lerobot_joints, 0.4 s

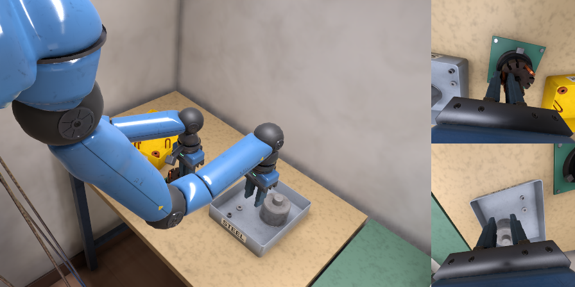R joints 5 22 84 0 -106 0, 567 -260 1015, 1 0 -100, 10 100 0, 31. L joints -30 24 71 0 -95 30, 515 -31 957, 0 0 -100, -1 100 0, 16. Torso joints 845. Base. Camera -97 -648 1810, 59 50 -63, 70 -71 10
{"right_j1.pos": 5.3, "right_j2.pos": 22.3, "right_j3.pos": 83.6, "right_j4.pos": 0.2, "right_j5.pos": -105.6, "right_j6.pos": 0.3, "right_grip.pos": 32, "left_j1.pos": -29.6, "left_j2.pos": 23.8, "left_j3.pos": 70.8, "left_j4.pos": -0.1, "left_j5.pos": -94.6, "left_j6.pos": 30.3, "left_grip.pos": 17, "t1.pos": 845.0, "forward.pos": 0.0, "left.pos": 0.0, "turn_left.pos": 0.0}

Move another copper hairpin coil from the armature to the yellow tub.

{"right_j1.pos": 5.3, "right_j2.pos": 22.2, "right_j3.pos": 83.9, "right_j4.pos": 0.2, "right_j5.pos": -105.7, "right_j6.pos": 0.3, "right_grip.pos": 32, "left_j1.pos": -29.6, "left_j2.pos": 23.6, "left_j3.pos": 72.1, "left_j4.pos": -0.2, "left_j5.pos": -95.7, "left_j6.pos": 30.3, "left_grip.pos": 0, "t1.pos": 845.1, "forward.pos": 0.2, "left.pos": 0.0, "turn_left.pos": 0.0}
